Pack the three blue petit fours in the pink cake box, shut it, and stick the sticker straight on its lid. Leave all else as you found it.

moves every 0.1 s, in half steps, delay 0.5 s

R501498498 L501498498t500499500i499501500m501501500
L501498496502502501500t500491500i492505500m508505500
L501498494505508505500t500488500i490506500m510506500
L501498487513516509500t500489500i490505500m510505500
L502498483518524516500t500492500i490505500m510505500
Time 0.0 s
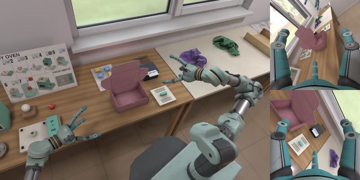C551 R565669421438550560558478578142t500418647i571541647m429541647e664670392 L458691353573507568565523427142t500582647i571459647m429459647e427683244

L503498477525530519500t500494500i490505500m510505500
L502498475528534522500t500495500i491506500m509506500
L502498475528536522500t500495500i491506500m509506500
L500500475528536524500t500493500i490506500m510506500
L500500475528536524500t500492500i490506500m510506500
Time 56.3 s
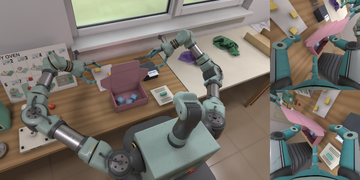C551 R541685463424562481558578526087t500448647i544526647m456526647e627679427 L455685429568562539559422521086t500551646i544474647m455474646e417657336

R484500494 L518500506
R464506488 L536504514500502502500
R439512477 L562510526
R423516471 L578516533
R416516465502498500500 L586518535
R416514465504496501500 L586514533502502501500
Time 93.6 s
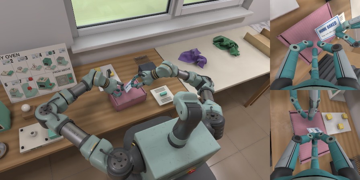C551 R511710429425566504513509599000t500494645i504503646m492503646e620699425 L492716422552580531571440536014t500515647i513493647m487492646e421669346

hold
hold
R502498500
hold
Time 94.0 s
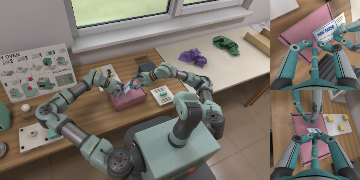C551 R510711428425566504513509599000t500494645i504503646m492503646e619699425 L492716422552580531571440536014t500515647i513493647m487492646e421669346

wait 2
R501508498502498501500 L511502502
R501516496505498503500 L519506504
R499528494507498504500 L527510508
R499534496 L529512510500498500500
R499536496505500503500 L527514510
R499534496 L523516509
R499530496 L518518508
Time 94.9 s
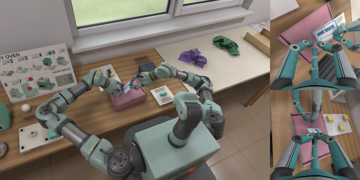C551 R510711428424565504513509599000t500494645i504503646m492503646e620700424 L493716422552580531571440536014t500515647i513493647m487492646e421669347

R500526498 L514520507
L511524504
R501508498 L504526501
L502524500
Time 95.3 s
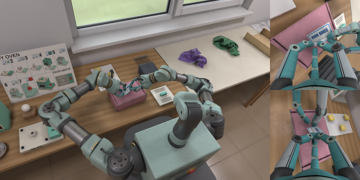C551 R510717428423564505512506599000t500494645i504503646m492503646e621704423 L497719424551580531571440537014t500515647i513493647m487492646e423671350

L500522498i501499500
L500520498i502497501
Li502495502
Rt500520487i475484478m526486479 Li503493503m498494503
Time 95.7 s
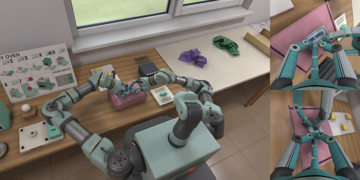C551 R510721428423564506512506599000t500494645i504503646m492503646e622706422 L499722425551580531571440537013t500515647i512493647m487492646e425673352

Rt500519488i476485479m525487481 Lm497493504
Ri476485480m524487481 Li504491504m496491504
Rt500520487i475484478m526486479 Li504490504m496490505
Rt500518488i477485480m524487481 Li505489505m495489505
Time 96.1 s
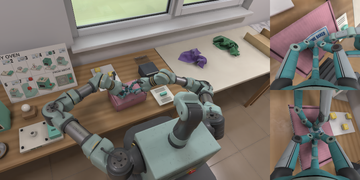C551 R510721428423564506512505599000t500494645i504503646m492503646e622706422 L499724425551579532571439536009t500515647i511497644m489497644e425674352

Rt500512492i483489486m518491487 L501516498i505488505m495488505
Rt500500498i497497496m505498496 L499520496i506487505m494487505
Rt500492501i508503500m496503500 Li506486505m494486505
Rt500492501i509504501m495504501 Li507486505
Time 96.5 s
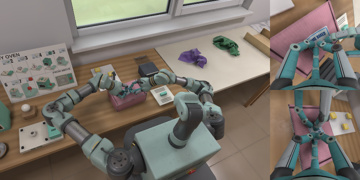C551 R510721428423564506512506599000t500494645i504503646m492503646e622706422 L499724426552579532571439536009t500515647i511497644m489497644e424674352

R500498500m494504501 Li507485506m493484506
Rm495503501 Li508484506
R505496505m497503501 Li508483506m492483506
R512496507 Li509482506m491482506
R523498509 L497522497i509481506m491481506
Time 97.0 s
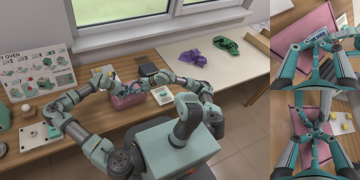C551 R510721428423564506512506599003t500489646i507504645m491505645e622706422 L499724426552579533571439536009t500515647i511497645m489497645e424674352

R529496511m499500500 Li510481506m490480506
R541492515m499498500 Li510480506m490479506
R552484519i498501499m499497499e543490490 Li511479506
R555480522 Li511479506m490478506
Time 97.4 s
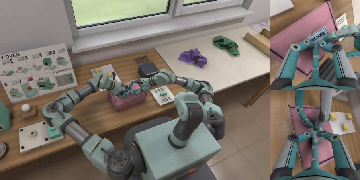C551 R510721428423564506512506599015t500485646i513507647m486509647e622706422 L499724426552579533571439536009t500515647i511496645m489497645e424674352

R543480516m501499499 Li511478506m489477506
R528484512 Li512479506
R516488506m501500500 Li512479506m488478506
Lm488477506
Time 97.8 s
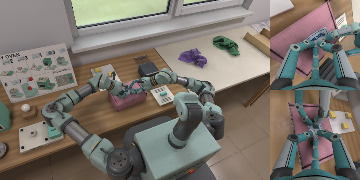C551 R514721430423564506512506599016t500485646i515507647m486509648e627705420 L499723426552579533570438535010t500515647i511496645m488496645e424674352

R502496501 Li513478506
Lm487477506
Li514478506m487476506
Lm486476506
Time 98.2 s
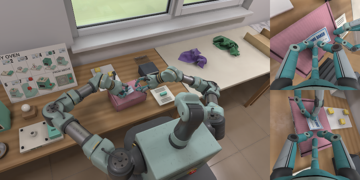C551 R521718432423563506512506599014t500485646i513508646m486508647e632703419 L499723426552579533571439535011t500515647i511494646m489494646e424674352

hold
Li515478506
Lm485476506
R496498499 Lm485475506
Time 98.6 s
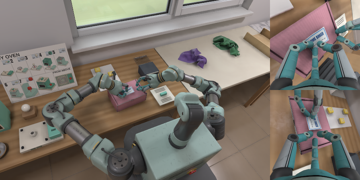C551 R522718433423563506512506599014t500485646i513508646m487508647e633703419 L499723426552579533571439535011t500515647i511493646m489494646e424674352

R494500499 Li516477507m484475506
hold
Li517477507
Lm483475506
R498498499 Li518477506
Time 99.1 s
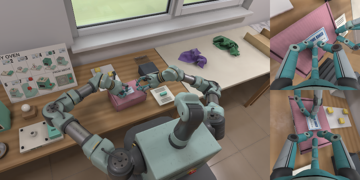C551 R522718433423563506512506599014t500485646i513508646m487508647e633703419 L499723426552579533571438535012t500515647i511493646m489493646e424674352

hold
Lm482475506
R508494500t500491501i508504501m493504500 L494520493t500502499i520477505m480474505
R526486504t500484501i514508501m487508500 L497504495t500502500i521476505
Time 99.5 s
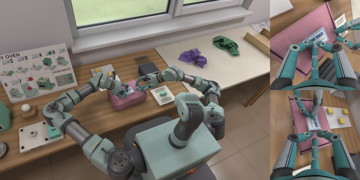C551 R521718433423563506512506599014t500485646i513508646m487508647e632703419 L499723426552579533571438535012t500515647i512492646m488492646e424674352

R553474508t500486500i512507500m488507500 L499492494495500503500m480474505
R583462511 L501486496493500506500m481477504
R604452514 L501488498489500515500i515483504m484481504
R617446515 L504496499485500524500i510488503m489485503
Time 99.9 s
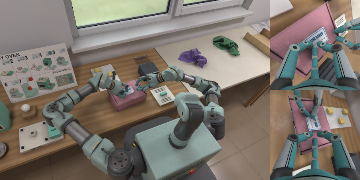C551 R522718433423563506512506599017t500483647i514508646m486508647e632703419 L499723426552579533571438535014t500516647i512492646m488492646e424674352

R610450515 L507502503481502533500i504492501m494492502
R593456511 L507504504479502540500i499496500m498497501
R565468507 L505506505477504542500i497499499m501500500
R538480503 L503504505478502544500i494502499m503502500
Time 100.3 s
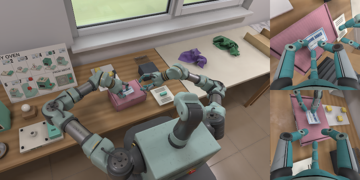C551 R532713435423564506512506599044t500470647i526515646m474515647e642698416 L499720426550581531572441537038t500517647i524479650m476478650e425671353

L503502505478502544500i492505499m506504499
L505500505480502544500i493510498m509504498
L508498506479504542500i494512497m508508497
L507496504483502539500i496510497m506510497
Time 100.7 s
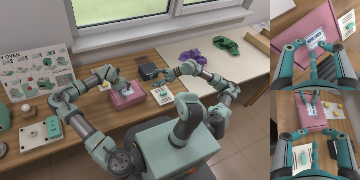C551 R548706437423563506512506599044t500470647i526515646m474515647e655691409 L500720427534592521582460541042t500517647i526476651m474477651e433661361

L505506503485502530500i497506498m504509498
L502520501
L500530500m501503499
L498530499
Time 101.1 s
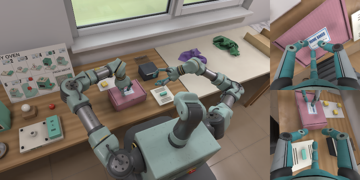C551 R550705437423564506512506599044t500470647i526515646m474515647e657690408 L500721428512599509589485543028t500517647i518485649m482482649e446652370

L497524497
hold
L497512497i500501500
L497492497
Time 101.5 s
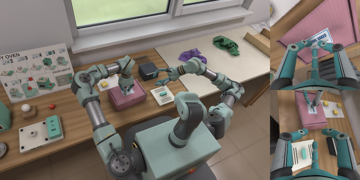C551 R550705437423564506512506599044t500470647i526515646m474515647e657690408 L501723428499600503590500543019t500517647i515491647m485491647e455649375

L511482502
L531482511
L541492515
L533512511
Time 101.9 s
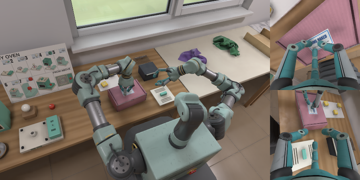C551 R550705437423564506512506599044t500470647i526515646m474515647e657690408 L501723428499600504590500543018t500517646i515491646m485491646e455650375

L517524504
L504526501
L500524498
hold
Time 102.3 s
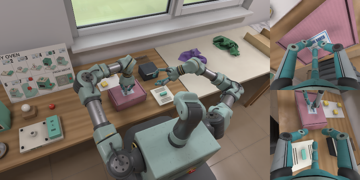C551 R550705438423564506512506599044t500470647i526515646m474515647e657690408 L504722430499600503590500543018t500517647i515492646m485492647e459648377

L498512499i500500501
L498490499
L511482502t500502501m500501501
L532482513i501500501
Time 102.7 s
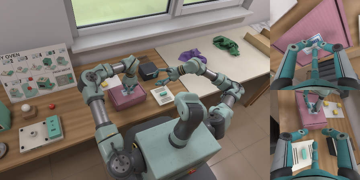C551 R550705437423564506512506599044t500470647i526515646m474515647e657690408 L507724431499600503590500543017t500516646i515492646m485491646e460650378

L541492515
L533510511
L515524505t500499500
L504526501
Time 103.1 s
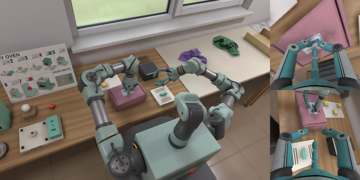C551 R550705438423564506512506599044t500470647i526515646m474515647e657690408 L507723431499600502590500543018t500517647i514491647m485491647e461650378

L500524498
hold
L500512498
L499492496
